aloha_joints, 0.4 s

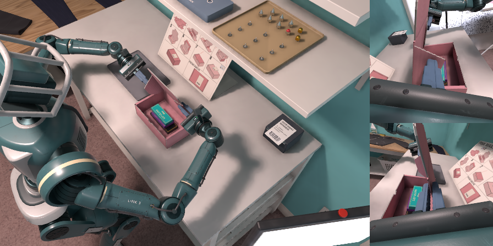R joints 55 36 -50 78 134 -65 -97, 529 -65 979, -4 99 -17, 92 10 39, 7. L joints 57 64 -65 104 145 -42 -99, 476 138 965, 21 -94 -26, -91 -10 -39, 0. Torso joints 332. Base. Camera 121 -731 1965, 31 49 -81, 85 -53 0
[0.999, 1.119, -1.138, 1.821, 2.523, -0.727, -1.731, 0.00, 0.968, 0.637, -0.872, 1.369, 2.338, -1.143, -1.701, 0.06, 0.332, 0.000, 0.000, 0.000]

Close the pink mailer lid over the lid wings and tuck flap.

[0.777, 1.164, -1.036, 1.932, 2.547, -0.583, -2.155, 0.00, 0.795, 0.697, -0.783, 1.544, 2.291, -1.042, -2.005, 0.05, 0.332, 0.000, 0.000, 0.000]
